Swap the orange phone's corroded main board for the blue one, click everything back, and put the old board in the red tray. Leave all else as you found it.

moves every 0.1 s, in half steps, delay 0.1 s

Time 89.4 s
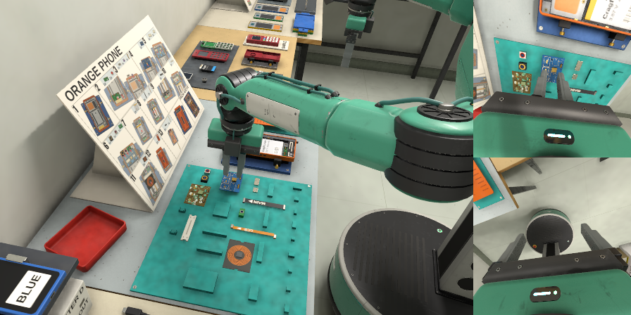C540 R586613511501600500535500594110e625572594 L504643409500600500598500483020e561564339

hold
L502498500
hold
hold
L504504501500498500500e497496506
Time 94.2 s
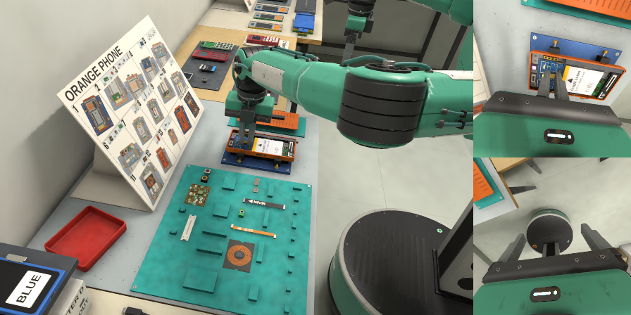C540 R586613511501600500535500594110e625572594 L511642441498600499598501482010e550561360

L502502500500500500510
L502502500500500500507
hold
hold
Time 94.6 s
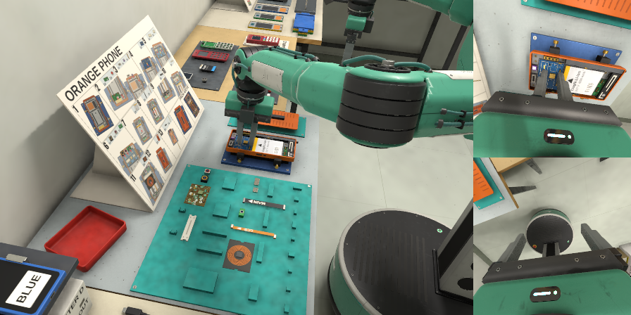C540 R586613511501600500535500594110e625572594 L511642441499600499598501482017e550561360

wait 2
L502490500
L503480496
L504472478
L508474453
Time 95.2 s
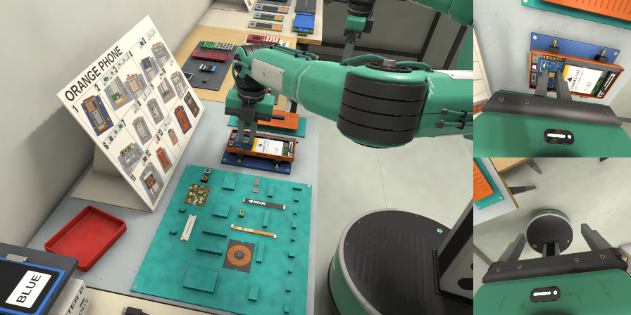C540 R586613511501600500535500594110e625572594 L511641441499600499598501482017e551560360

L513482425e529496440
L514492409500500498503e537500429
L515498403e545510421
L517500406e546512427
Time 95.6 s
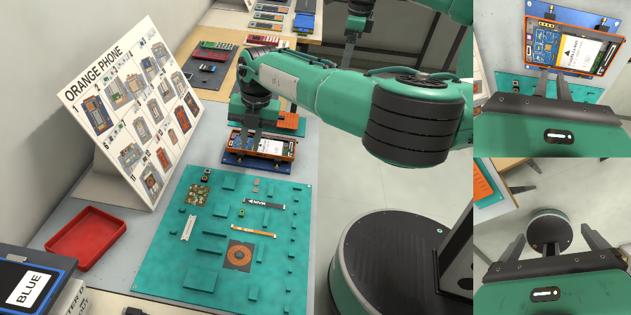C540 R586613511501600500535500594110e625572594 L514637423499600500598501482020e560560342

L516508411500500500500e547512433
L514518423e540516446
L508528453500500498500e521516471
L505530483
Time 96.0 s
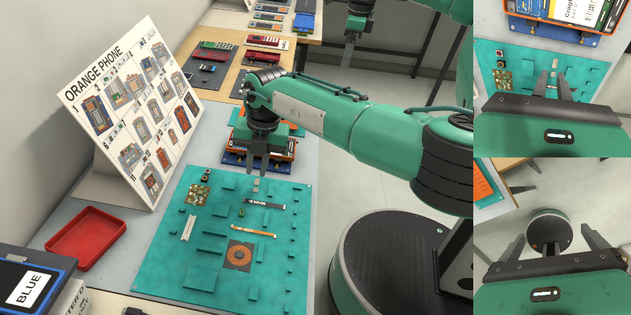C540 R586613511501600500535500594110e625572594 L517640405499600500598501481020e568563330

L503518496
L502504500
hold
hold
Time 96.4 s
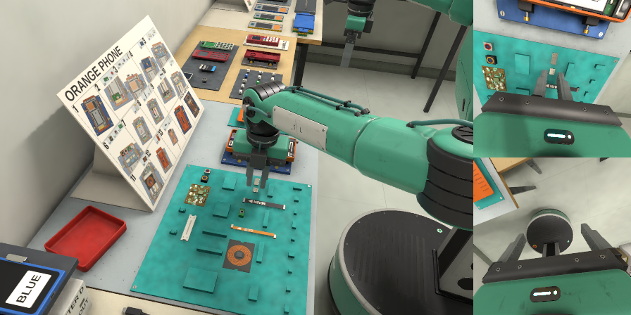C540 R586613511501600500535500594110e625572594 L517644404500600500598500481020e568564330

L502504500
L502512500
L502516500
L502516502
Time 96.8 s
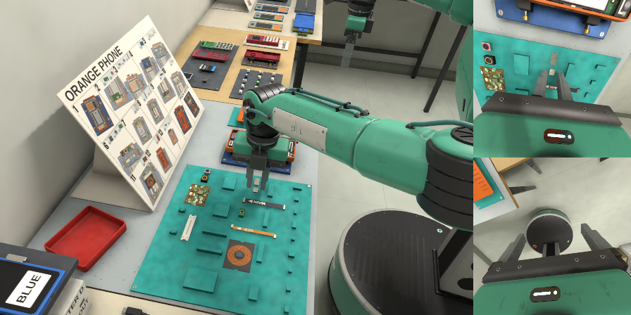C540 R586613511501600500535500594110e625572594 L517646404500600500598500481020e568565330

L502510502
L502504500
hold
L504498501
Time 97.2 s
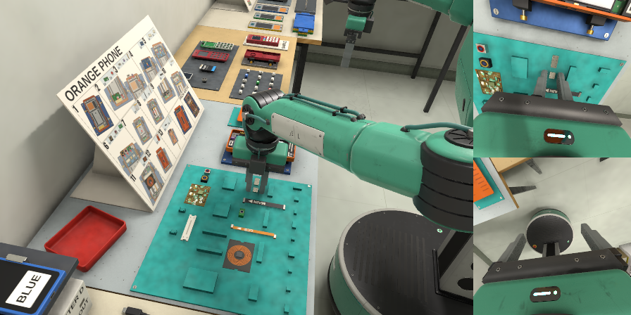C540 R586613511501600500535500594110e625572594 L517648404500600500598500481020e568566330

L504498501500502500480
hold
hold
hold
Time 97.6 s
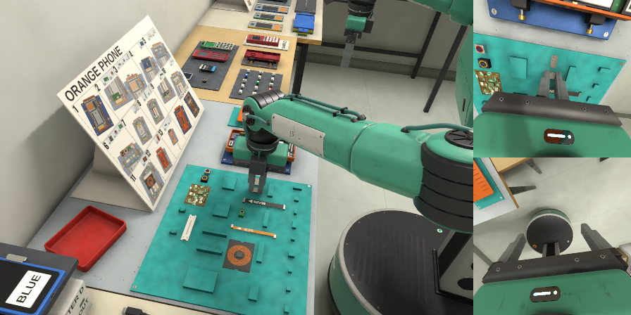C540 R586613511501600500535500594110e625572594 L517648404500600500598500481010e568566330

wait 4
L502486502
L502472502
L501454508
L500444520
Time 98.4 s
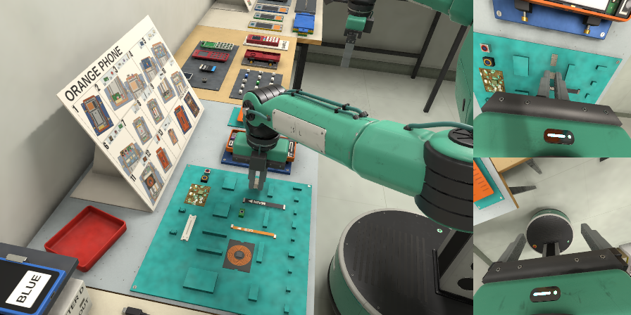C540 R586613511501600500535500594110e625572594 L517645404500600500598500481010e568565330

L496458556e468478543
L492480592e446478574
L489494608498498500500e439482591
L490498610e445488592
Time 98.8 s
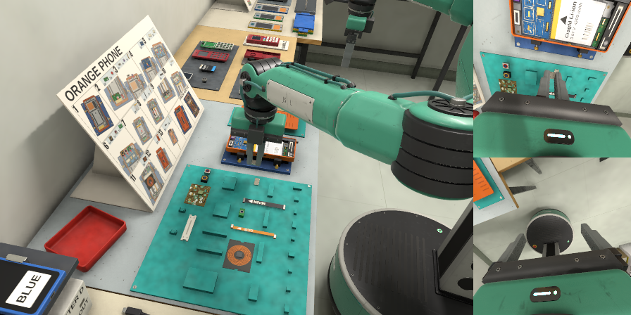C540 R586613511501600500535500594110e625572594 L515638422501600499598499481010e559560343

L491498606e451494591
L493498598e458500588
L495504574e469504570
L498510546
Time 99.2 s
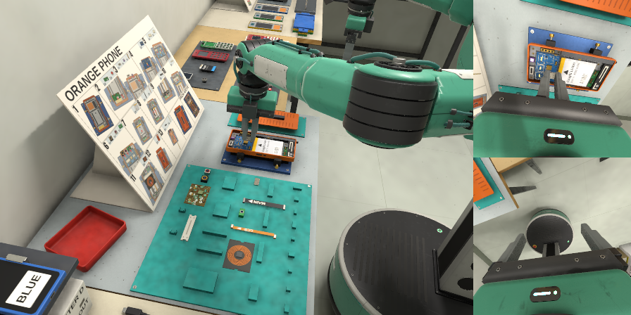C540 R586613511501600500535500594110e625572594 L513638441501600499598499481010e552559357

L498508520
L501502504
hold
hold
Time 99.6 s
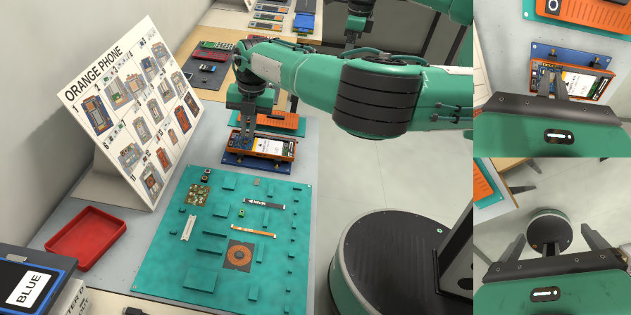C540 R586613511501600500535500594110e625572594 L512640445500600500598500482010e549560363

L500506498
L500514498
L502512498498500502500
L502506500
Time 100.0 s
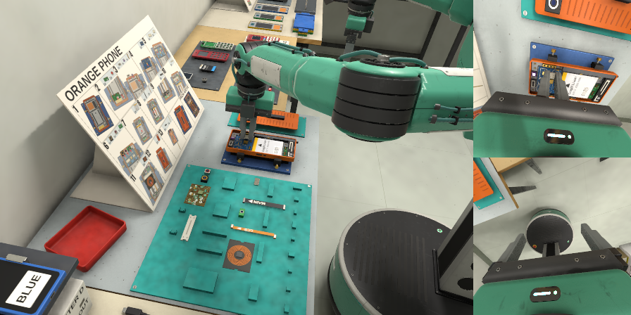C540 R586613511501600500535500594110e625572594 L512642445500600499598500481010e549561363

L502502500500500500500
hold
hold
hold
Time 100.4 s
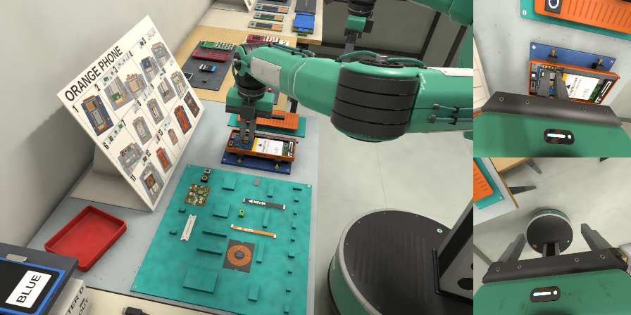C540 R586613511501600500535500594110e625572594 L512642445500600499598500481010e549561363

L502498500500500500510
L502498500500500500507
hold
hold
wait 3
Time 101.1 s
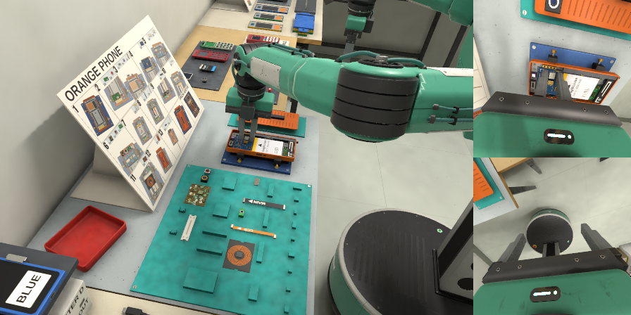C540 R586613511501600500535500594110e625572594 L512642445500600499598500481017e549561364

hold
L502492500
L502486500
L502488500
hold
L502496500
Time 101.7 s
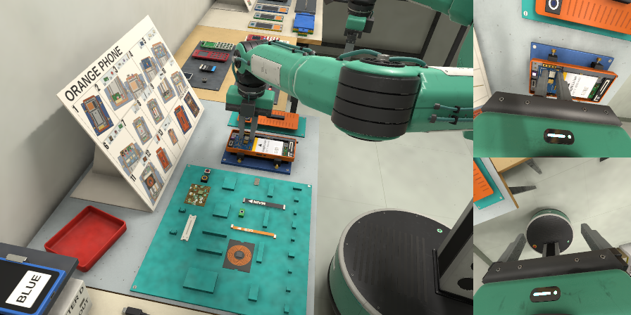C540 R586613511501600500535500594110e625572594 L512641445500600499598500481017e549560363

L502498500500500500483
hold
hold
L502498500
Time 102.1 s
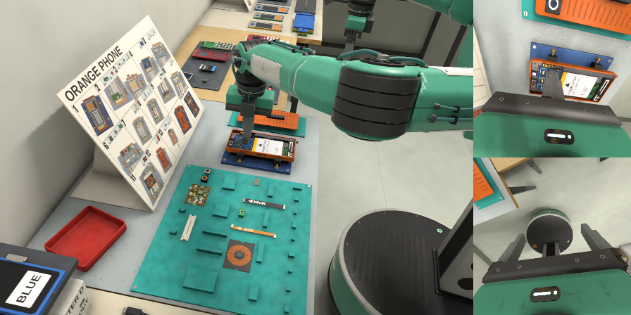C540 R586613511501600500535500594110e625572594 L512641445500600499598500482000e549560363

L502500500
L502504500
L502508500
L502510500
L502510500
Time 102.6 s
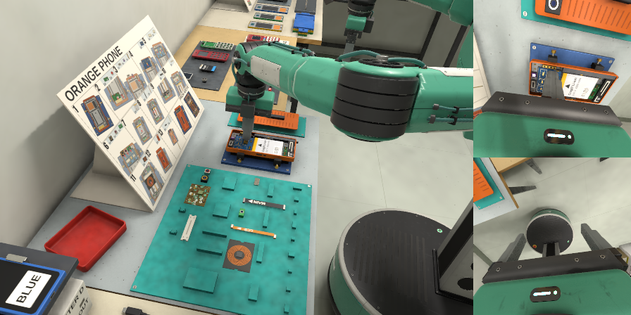C540 R586613511501600500535500594110e625572594 L512642445500600499598500481000e549561364

L502516500
L502518500
hold
hold
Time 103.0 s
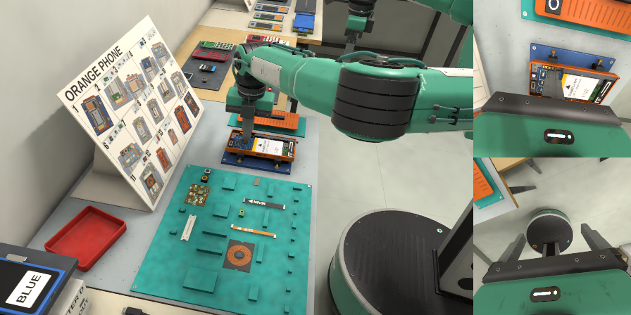C540 R586613511501600500535500594110e625572594 L512642445500600499598500482000e549561364

hold
hold
hold
L504500499e499496504
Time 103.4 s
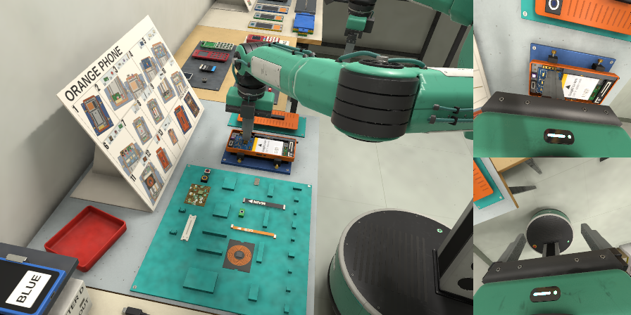C540 R586613511501600500535500594110e625572594 L512642445500600499598500482000e549561364

L505484497e502488498
L508472479
L510468457
L514480431
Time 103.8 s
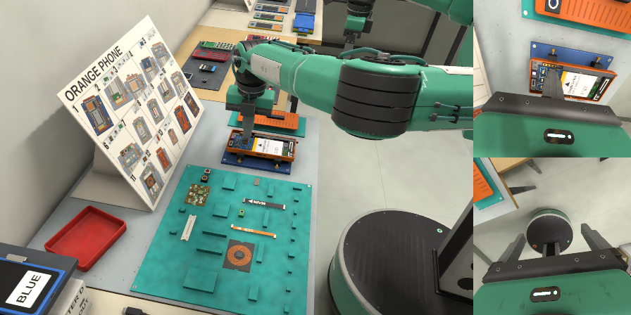C540 R586613512501600500535500594110e625572594 L512639444500600499598500482000e550559362

L516492413502500500519
L517498406e540504422
L518500410e541506430
L516508420e537512442
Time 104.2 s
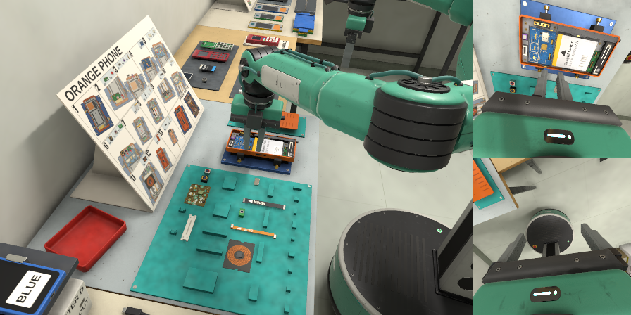C540 R586613511501600500535500594110e625572594 L515637426500600500598500482019e558559345

L512520431e533512451
L508528457e517514475
L505530483
L503518496
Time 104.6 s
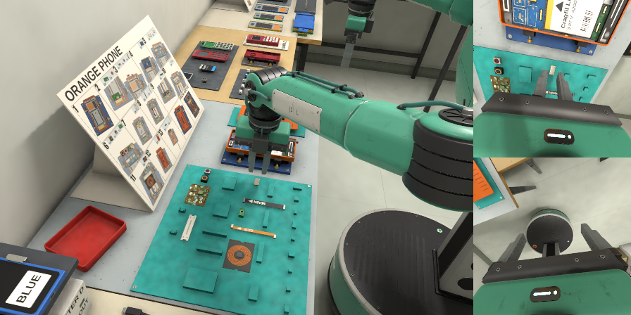C540 R586613511501600500535500594110e625572594 L518641411500600501598500482019e565562334

hold
hold
hold
L504506503
L504514503
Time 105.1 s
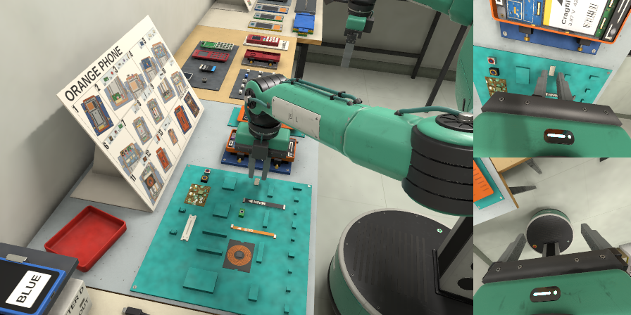C540 R586613511501600500535500594110e625572594 L518644410500600500598500482019e565563334

L502516500
L502514500
L502510500500502502500
L502504500
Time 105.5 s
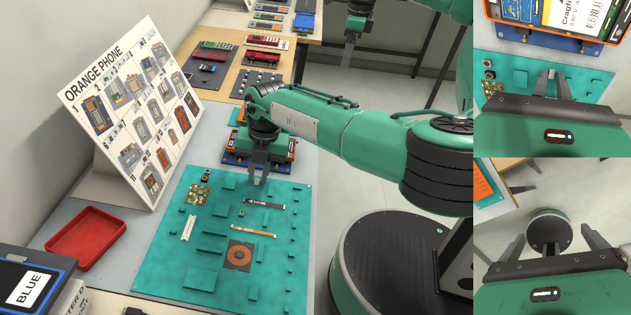C540 R586613511501600500535500594110e625572594 L518648411500600500598500481019e564565335

hold
hold
L502498502500498500481
hold
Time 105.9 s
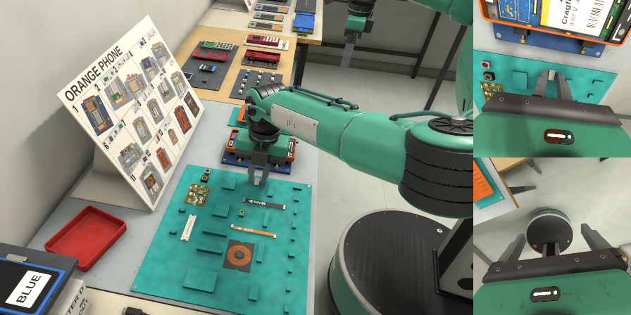C540 R586613511501600500535500594110e625572594 L518648411499600500598500481019e564565334

L502498500500500500500
hold
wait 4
L502496500
L502488500500500500519
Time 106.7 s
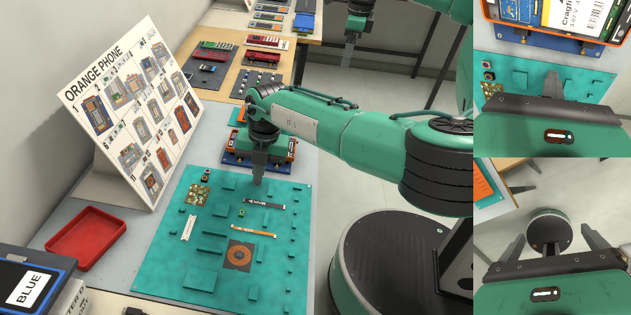C540 R586613511501600500535500594110e625572594 L518648411500600500598500481000e564565335

L502478500
L504474501
L502482500
hold
